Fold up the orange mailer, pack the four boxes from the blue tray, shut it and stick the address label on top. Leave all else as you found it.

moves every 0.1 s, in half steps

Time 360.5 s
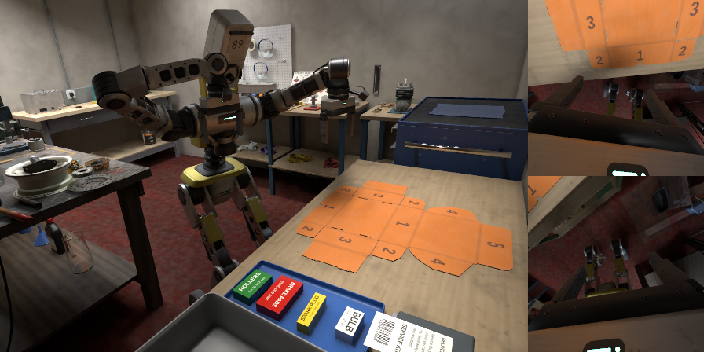C522 R462565493500600500420500440110e394522471 L553575507500600500420500440110e562531578

hold
R500494500 L500494500
R500480500e500482500 L500480500e500482500
R500464500e500464500 L500464500e500464500
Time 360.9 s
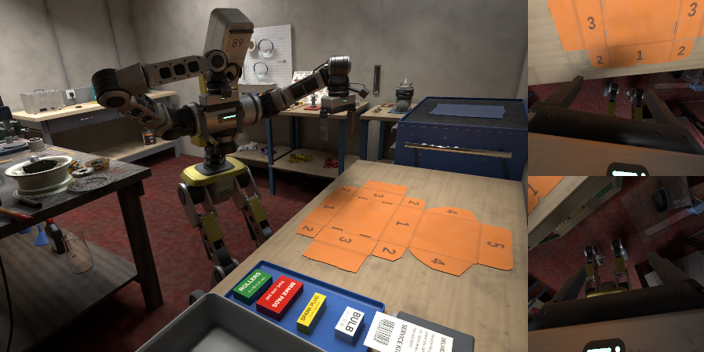C522 R462563492500600500420500440110e394521472 L553573507500600500420500440110e562529578

R500454500e500454500 L500452500e500454500
R500452500e500454500 L500452500e498454499
R500454500e500456500 L500456500e500456500
R500466500e501460498 L500468500e502460501
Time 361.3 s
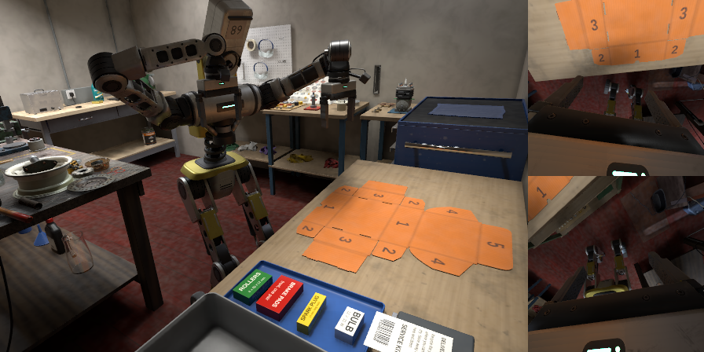C522 R462552492500600500420500440110e394511472 L553562507500600500420500440110e562519578

Re499476497 L500484500
hold
R500500500 L500502500
hold
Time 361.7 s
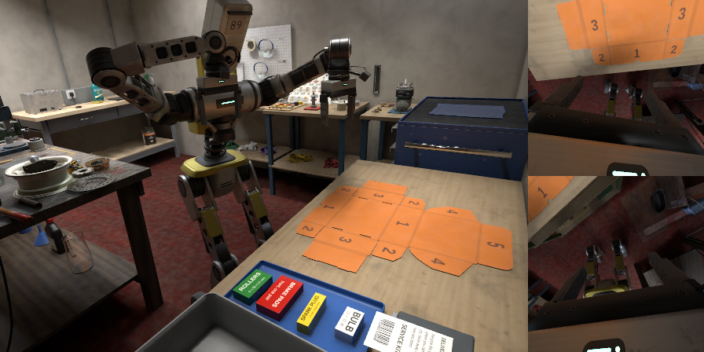C522 R462551492500600500420500440110e394508471 L553561507500600500420500440110e562516578

hold
hold
B501500495
B502500484
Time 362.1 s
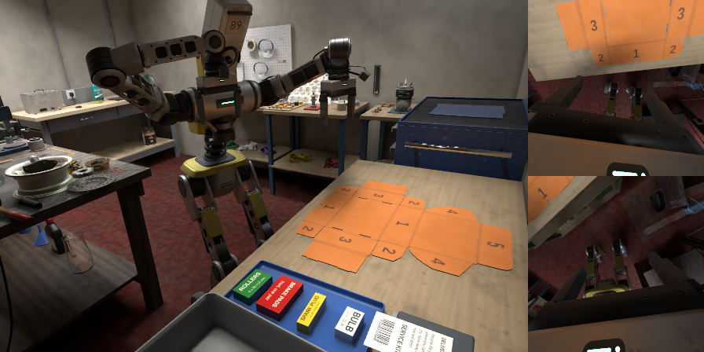C522 R461551492500600500419500441110e393508472 L552561506500600500419500441110e562516577

B503500471
L499500497 B504500460
R498500499 B505500450
B506500441
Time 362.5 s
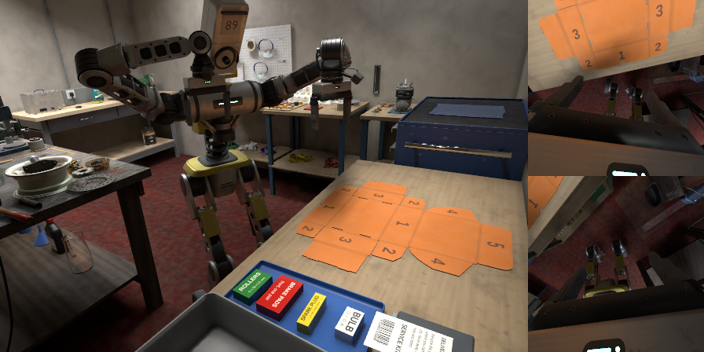C522 R451551489500600500412500452110e383508477 L543561491500600500412500452110e563516563

R498500499 L498500499 B507499433
B508499427
B509499424
B508500423
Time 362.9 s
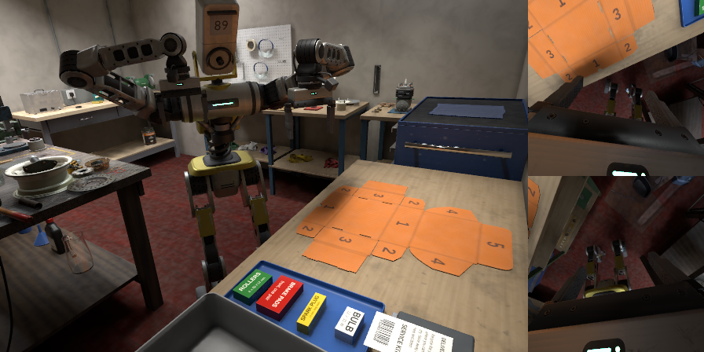C522 R433551487500600500404500472110e364508490 L523561468500600500404500472110e558516535

R500500500 B508500423
B508499426
B508499431
B507500437
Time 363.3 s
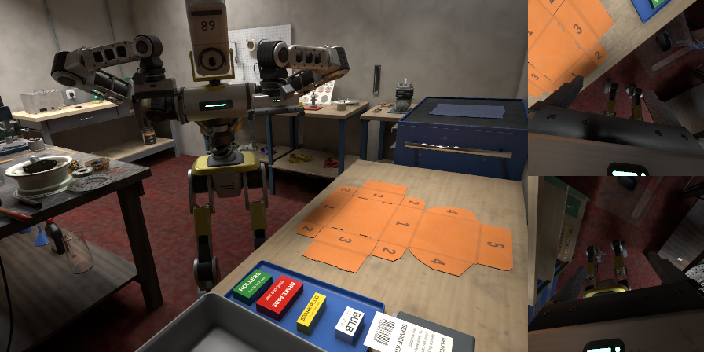C522 R418551489500600500400500491110e349508507 L502561453500600500400500491110e548516508

B506500445
B504500455
B503500466
R502500501 B502500477
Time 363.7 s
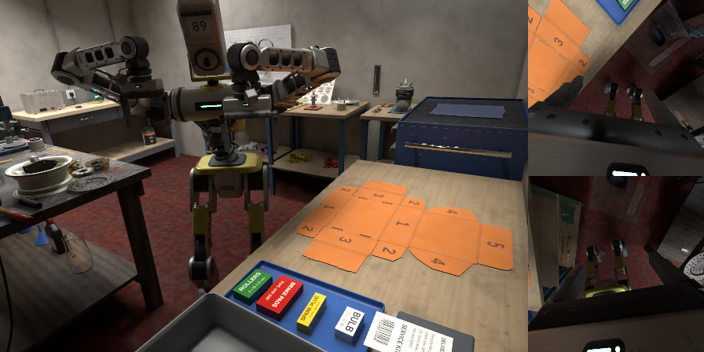C522 R406551492500600500400500506110e341508520 L485561444500600500400500506110e539516492

L502500501 B502500489
R503500499 L504500499 B507500498
B521500501
B536500500
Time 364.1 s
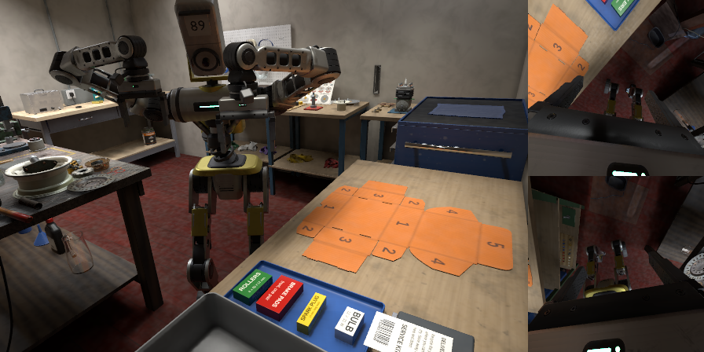C522 R406551487500600500400500507110e340508517 L484560439500600500400500507110e537516487

B548500500
B552500500
R500500500 L500500500 B549500500
B539500499
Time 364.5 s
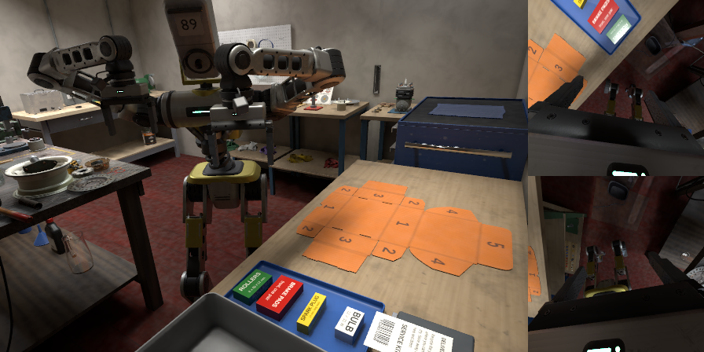C522 R404551465500600500400500507110e339508496 L482561416500600500400500507110e536516466

B525500499
B509500501
B500500506
B499500515
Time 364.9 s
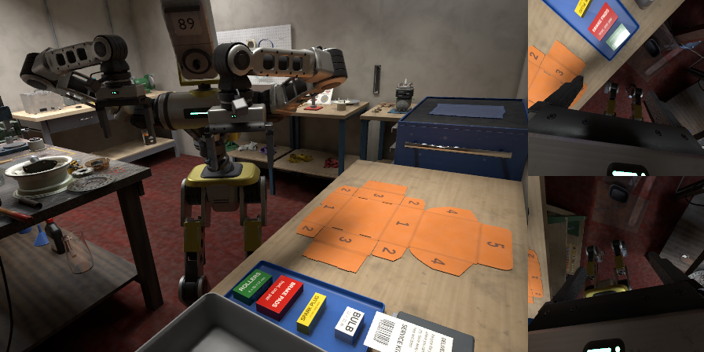C522 R404551461500600500400500507110e339508489 L482561412500600500400500507110e536516460

L500500500 B502500524
B504500533
L502500501 B505500542
R502500501 B505500550
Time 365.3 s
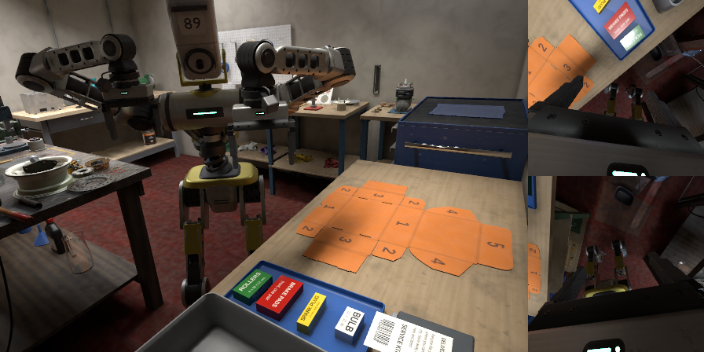C522 R412551455500600500400500495110e343508478 L496561416500600500400500495110e542516467

L502500501 B506500557
B507500563
B508500569
L502500501 B508501573
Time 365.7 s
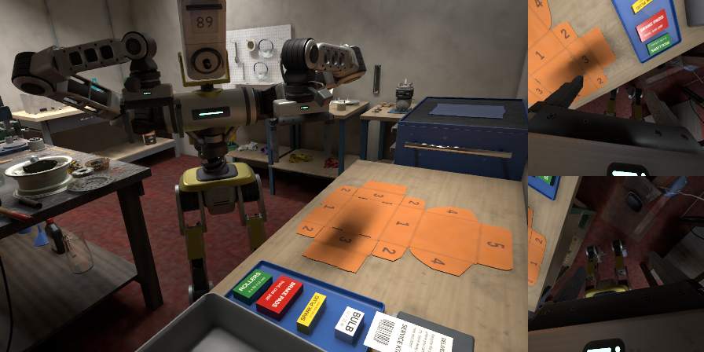C522 R429551447500600500403500476110e356508457 L518561425500600500403500476110e553516484

B508501577
B508501580
B508500581
B509500581
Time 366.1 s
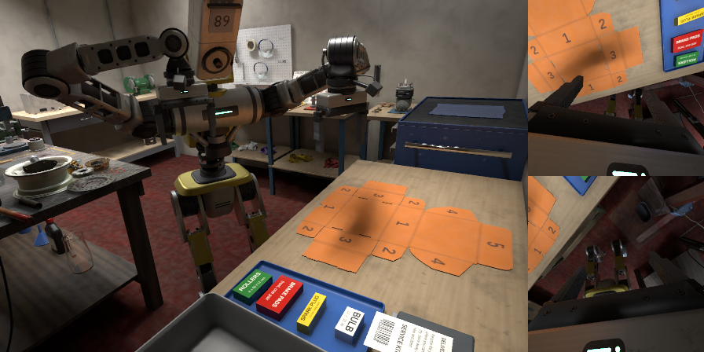C522 R451551442500600500412500453110e377508434 L543561442500600500412500453110e563517507

B509501581
R502500501 B508501580
B508501577
B508500572
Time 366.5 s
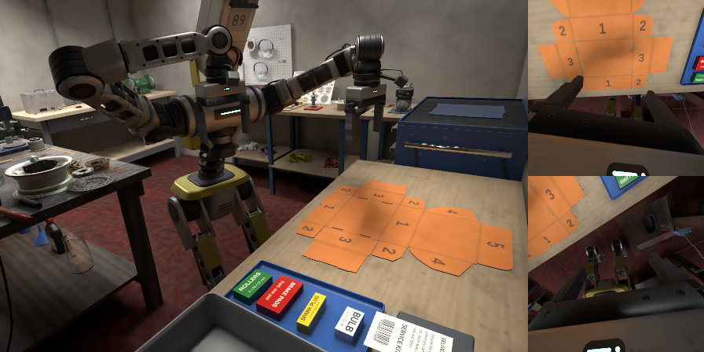C522 R471551442500600500423500436110e404507417 L561561461500600500423500436110e566517532

B507500567
B506500562
B506501556
R498500499 B505501548
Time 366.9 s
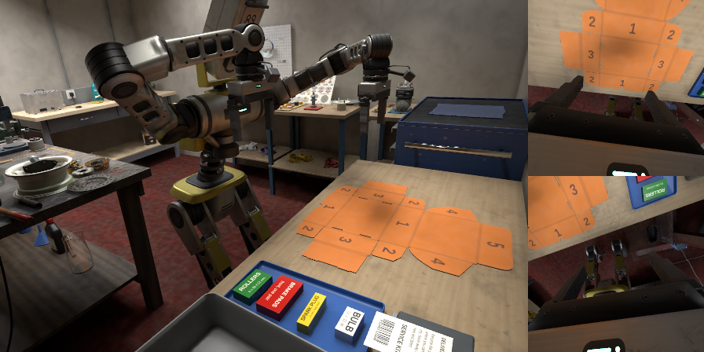C522 R488551445500600500437500422110e427507408 L573561481500600500437500422110e565517552

B504500540
L499500497 B503500531
B502500522
B501500513
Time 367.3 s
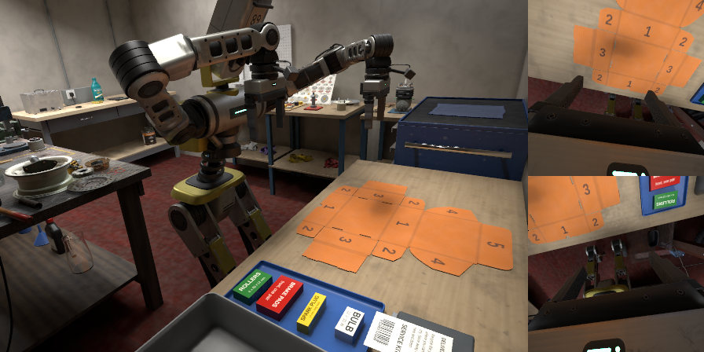C522 R497551448500600500445500416110e440508405 L577561493500600500445500416110e562517562

R498500499 L499500497
hold
hold
hold
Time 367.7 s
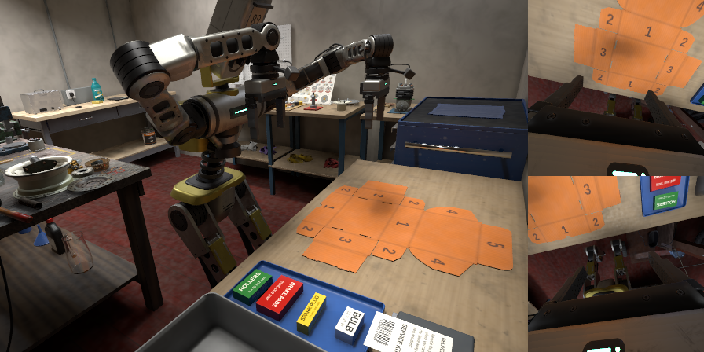C522 R497551448500600500445500416110e440508405 L577561493500600500446500416110e562516563

R533528489500500500493 L517524499500500500493
R565556478503500499486 L532550497497500501485
R582568473 L542562498
R580566472503500499494e549524498 L540560500497500501493
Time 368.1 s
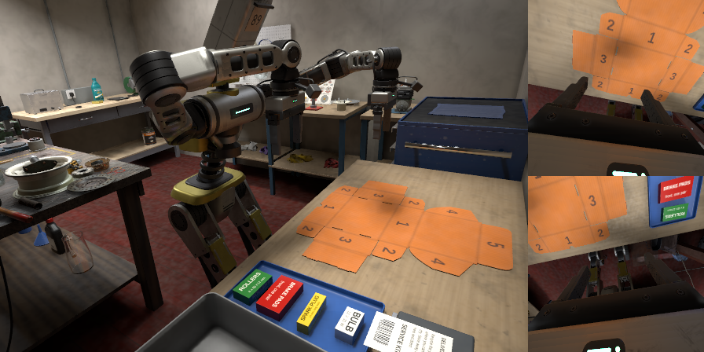C522 R508561444500600501445501416096e448512404 L583570492499600499446499416095e564521562

R575564473501500496500e547522502 L538558499497502501500
R578564472501502496493e549526503 L539558497497502501493
R580566472e555532506 L539558497497500501500
R580566472503500497493e556534509 L538558499497500501492
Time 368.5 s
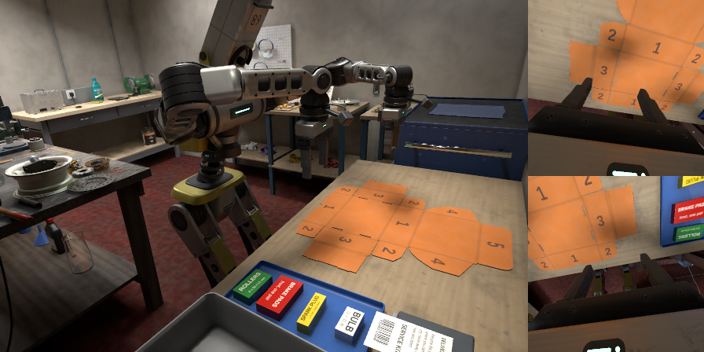C522 R527577437501600503445503417076e460517405 L592584492497600497445496416073e566528561

R579566474 L538558499497500501500
R577566474501500496493 L539558497496500501493
R577566474 L539560497
R580564472503500499493 L539558497497500501494
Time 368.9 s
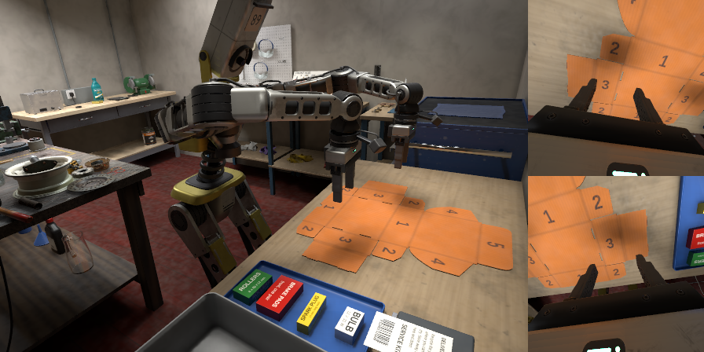C522 R543591431502600504445505417062e472526407 L601597491496600495445494417060e568535558

R580564472503500497500 L539560497
R578566472501502496495 L536560499498500499497
R571572474 L532562499498502499500
R565578474501500498500 L528564498
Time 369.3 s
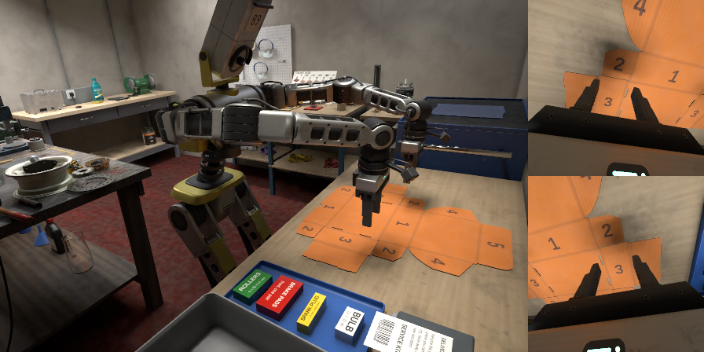C522 R557604426503600506444506417057e485538415 L607608491496600494445493417057e568543552

R550586474 L524566497
R533586475501500498500 L520560496
R517556484 L511538499
hold
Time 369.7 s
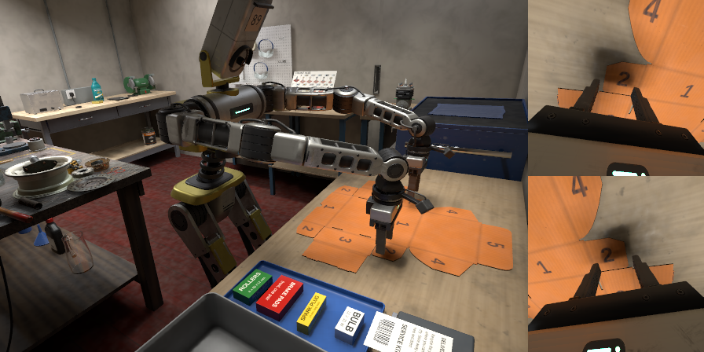C522 R565621421504600507445507417057e492550423 L611621491496600494444493417057e567550547

hold
L500498500
R500504500 L500504500
R500522500 L500522500
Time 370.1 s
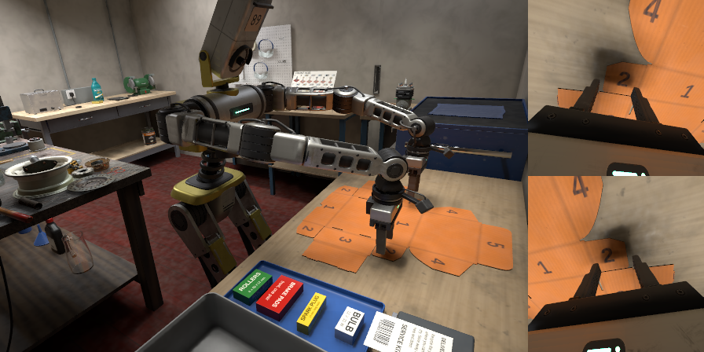C522 R565621421504600506445508417057e492550423 L611621491496600494444493417057e567550547

R500538500 L500538500
R501534503 L501532498
R505516506 L499516496
R506504508 L494504492
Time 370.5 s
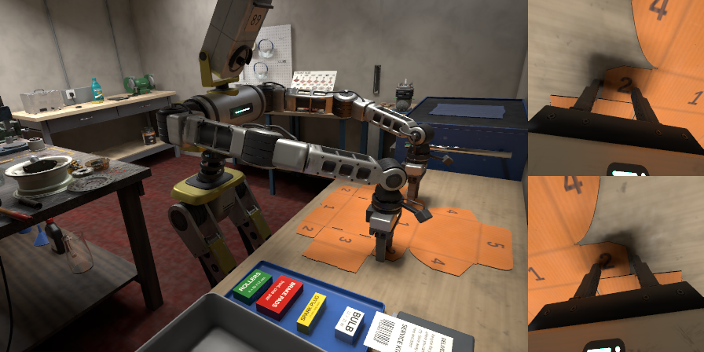C522 R565626422504600506444507417057e493554424 L611627490496600494444493417057e567554545

R508502513 L492502487
R509500511 L492500487499500502500
R506500508 L494500492
R504496508 L495496494
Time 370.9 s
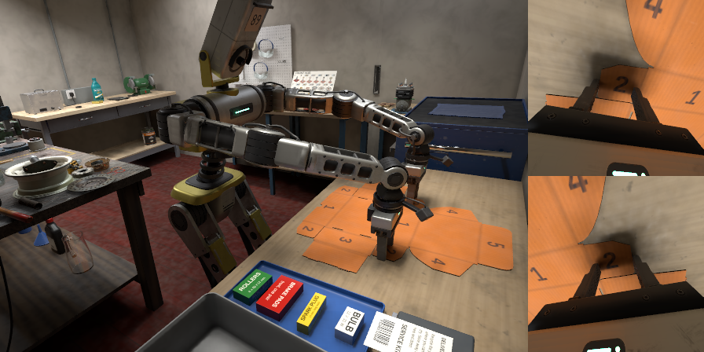C522 R566626423504600506444507417058e495554426 L610627489496600494445493417058e566554544

R501492511500500500500 L491492495500500500497
R485486521497500501497 L475488505503500497500e507472525
R467484534495498503500e477464466 L455484515503500497500e512466548
R458484541495498503500e477458466 L445484521505500497500
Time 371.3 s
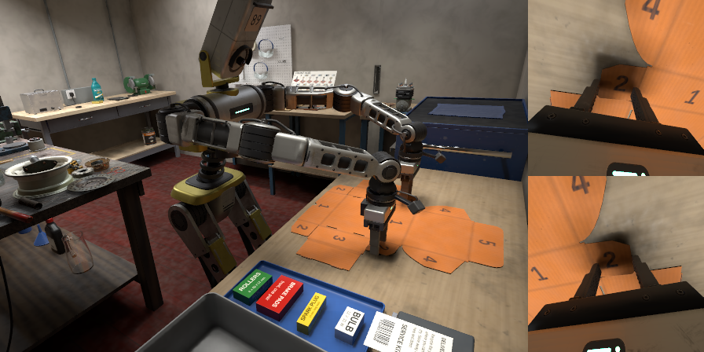C522 R561624426501600501444502417056e492550422 L605624492499600498445498417056e568549550

R460486542497500503500 L448486519505500497500
R474492530499500502500 L464492510
L482496498499502502500
R501500511
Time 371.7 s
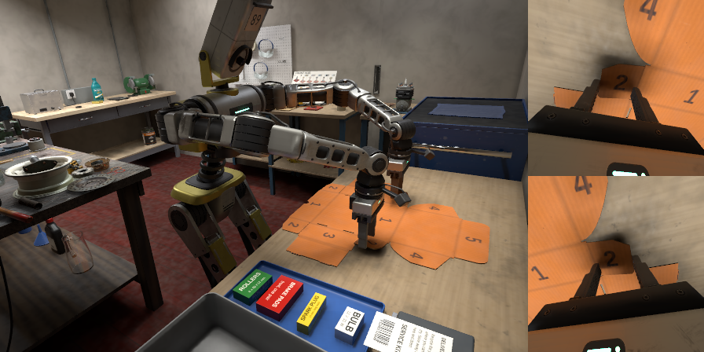C522 R557623430500600498444498417056e489545419 L600622495501600501445501417056e568546556

R503498509
R505494510 L494496492
R509478518500500500500 L490480484500500500500
R515460526499500502500 L484460476
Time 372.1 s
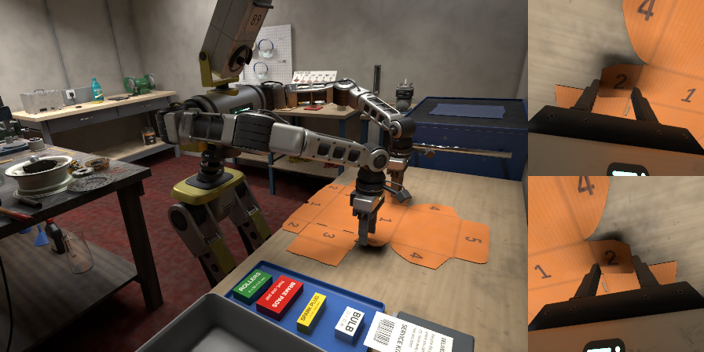C522 R557619431498600497444497417056e490544419 L599620494502600503445503417056e568545556

R522450536513500493500 L477450466489500507500
R526452544526498483500 L471454458476500518500
R532462552534498479500 L467464450468502522500
R535474557536500478500 L464474447466502523500
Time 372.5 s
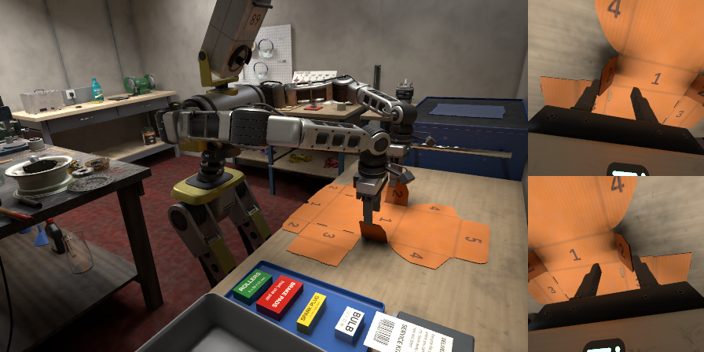C522 R562610438507599510445513418056e489541418 L595610487493599489445487417056e568542557

R536494559536500478500 L463494444466500523500
R535514557533500481500 L465514445468500522500
R531538549523500488500 L467538450478500516500
R525560539510500495503 L475560461491500510503
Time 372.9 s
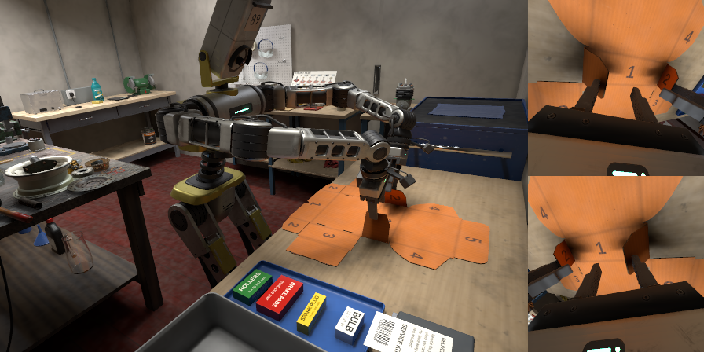C522 R570612450520593531448537423056e488547418 L586612475479593469449463423055e568548557

R522558530501500498500 L480558469498500499500
R511556520492500504500 L488554484506500495500e496512472
R503546509 L494544492506500495500e498510480
R501528503e505508510 L499528497e500510492
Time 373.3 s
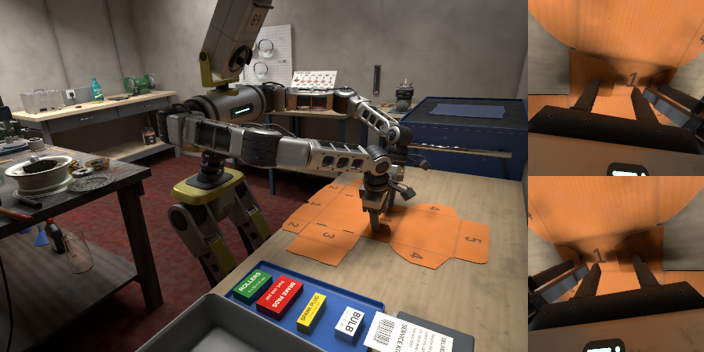C522 R572622454519594528448534422056e493553424 L584622472481594472448466422057e568552552

L500512500e500506500
R499502497499500502500 L501502503e499498502
R493466487494500505500 L509464511507500498500
R482424476489500507500 L515424526512500495500
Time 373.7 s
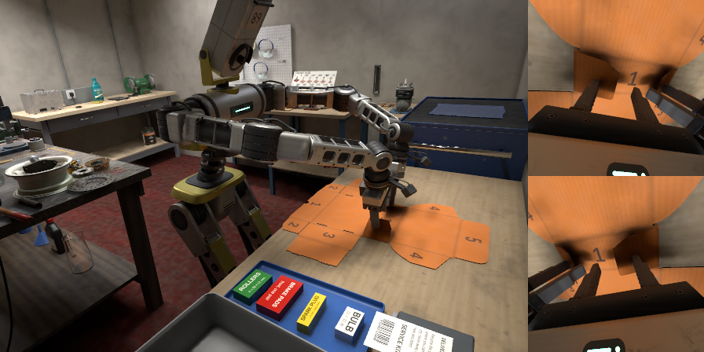C522 R571617452517595525447531421057e493550424 L585617473483595475447469421057e568550552

R461408469485500508500 L510408547513500492500
R441420469484500510500 L502422568516500490500
R416450480487500508500 L484452585513500492500
R397476493491500508500 L464476596511500493500
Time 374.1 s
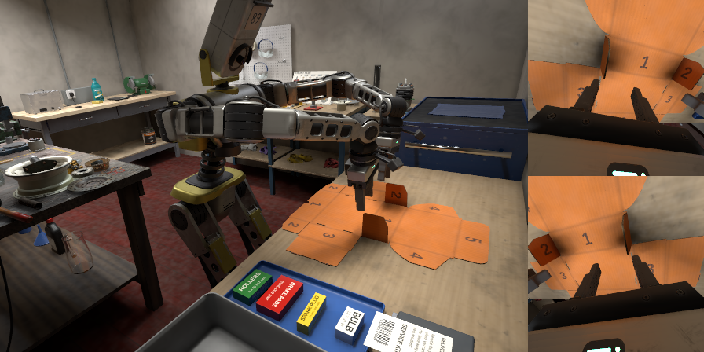C522 R556603447511598515445519418057e486536415 L584603489490598484446481418057e568539563

R388492503492500506500 L452490600510500495500e485480596
R388500509492500506500 L446500599508500496500e480488592
R390510516494500506500 L442512593508500496500e476494585
R393520521494500506500e455482476 L437520589507500498500
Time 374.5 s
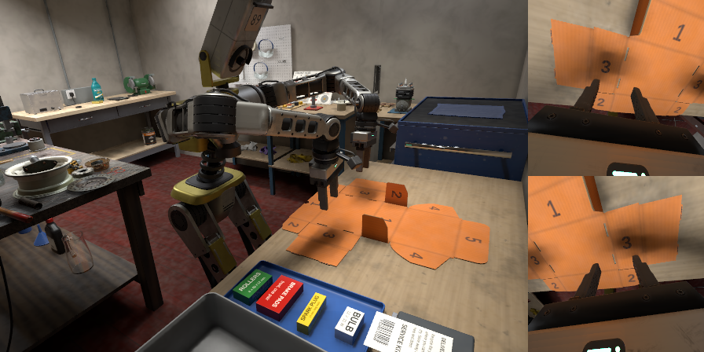C522 R536603449508599511445513418057e472531406 L574603507494599489445487417057e564536583

R396534526494500506500e464492480 L433532582507500498500
R406544527494498505500e477500487 L435544574507500498500
R428568524e494520492 L449568557
R453580517499500504500e509532497 L465582537503500499500
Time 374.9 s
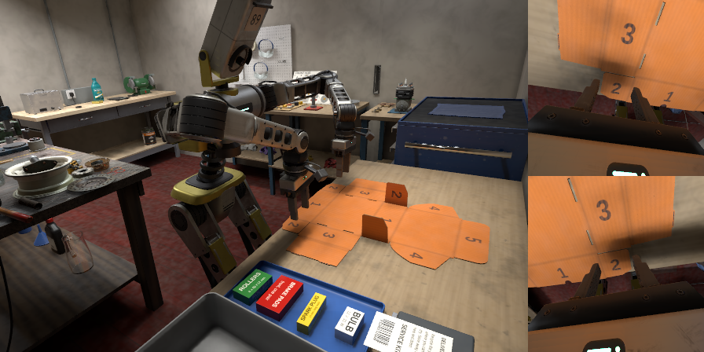C522 R515616456505600507445508417057e467531403 L560616524495600493445491417057e559540597

R476556509 L482558517
R492520504
hold
R500500500 L500500500
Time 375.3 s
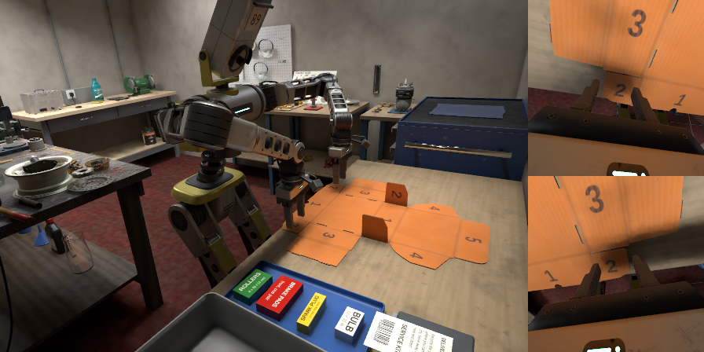C522 R513620456504600506445508417057e468535403 L559620526496600493445492417057e559542598

R500504500 L500504500
R500520500 L500520500
R500536500 L500536500
R502532501 L499532497
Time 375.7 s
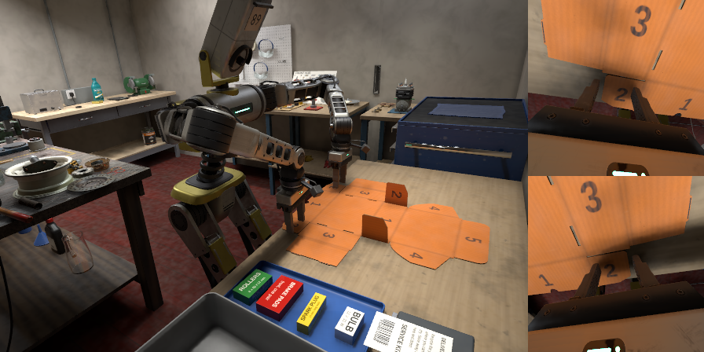C522 R513626456504600507445508417057e469537403 L559626526496600493445492417057e560544597

R503516503 L497516495
R506504508 L496504492
R508502513 L493502487
R509502511 L492502487
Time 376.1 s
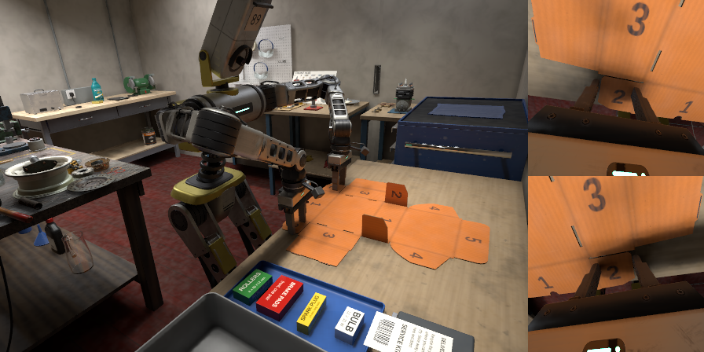C522 R514626458504600506445507417058e472538405 L558626524496600494445493417058e561544595

R506500508 L493500489
R504496508 L494496492499500502500
R504490508500500500500 L494490492500500500500
R506482508495500503500 L494480492505500497500
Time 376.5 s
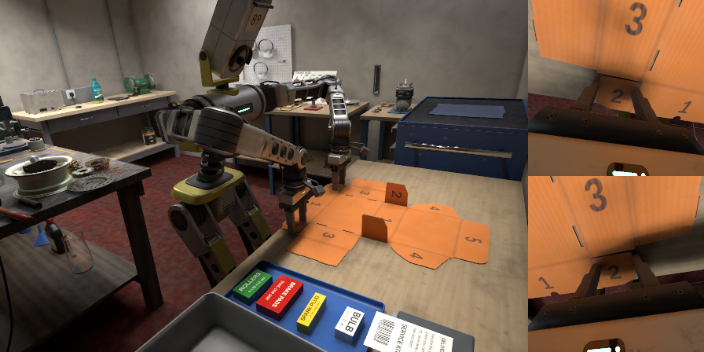C522 R514626458503600505444505417058e473538405 L558626524497600496445495417058e561544593

R507476511490500505500 L495476490508502494500
R508482509 L495484490506502495500
R506492508
hold
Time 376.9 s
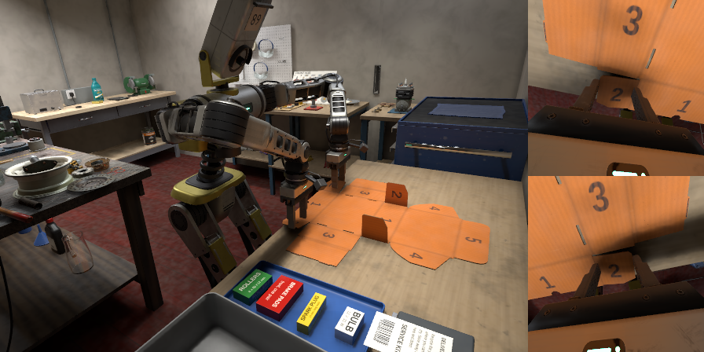C522 R514623458499600499444499417058e476535408 L558623523501600501445502417058e563542590

hold
R510478516500498500500 L490478486500500500500
R516456524 L484458476
R523448534511500491497 L477448466487500507497
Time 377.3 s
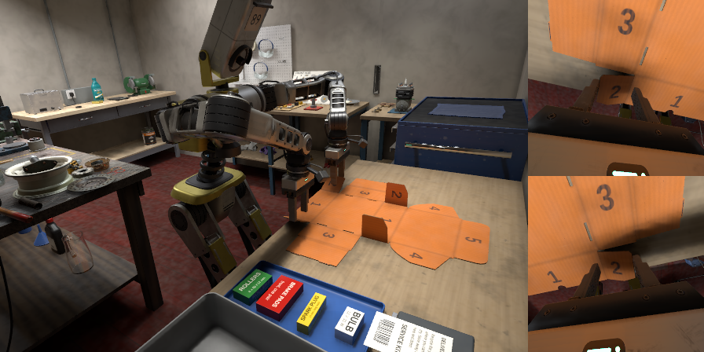C522 R516617461498600498444497417059e477533409 L556617521502600502445503417059e563540588

R527452542526500483500e477488487 L473452458474500517500
R533460550534498477500 L467462450466502523500
R535474555536498478500 L465474445463502524500
R537494557536500478500 L463494443466500523500
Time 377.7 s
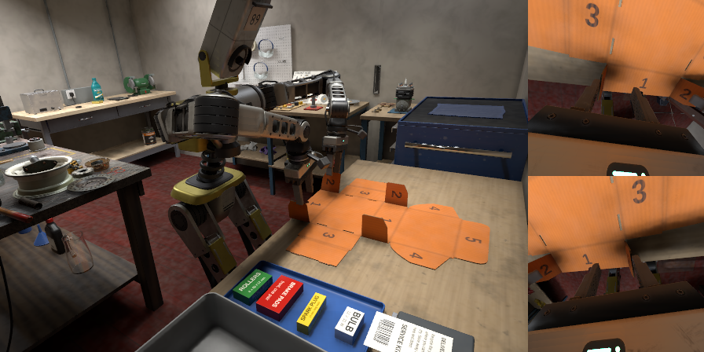C522 R522607471513597519446523419056e473531406 L549607511487597480446477419056e562540592

R537514556534500479500 L465514445468500522500
R533538548523500486500 L467538450476500516500
R525560539 L475558461489500509500e514522467
R520556531500500500500 L482556469497500501500e517514457
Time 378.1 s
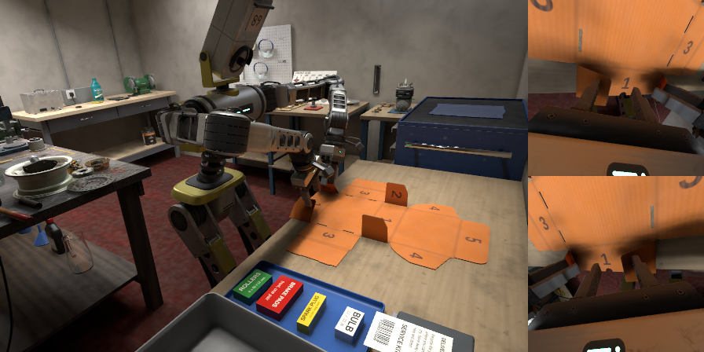C522 R529614479521593531448537423056e476540407 L544614502479593469449462423056e563544589

R509556518495500503500 L488556484506500495500e517514457
R506544508495500503500 L494546492e511512472
R503528503 L497526495
R500512500 L500510500
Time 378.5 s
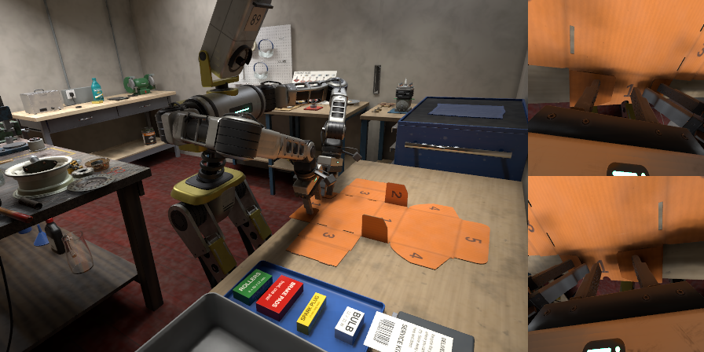C522 R530622482519594528448534422055e482544411 L542622500481594471448466422056e566546582

R499502497 L502506501500500500500
R493464487496500505500 L503488503503500499500
R486424477489502507500e483438493 L504466508505500497500
R483410467487510507500e478426495 L507450511505500497500
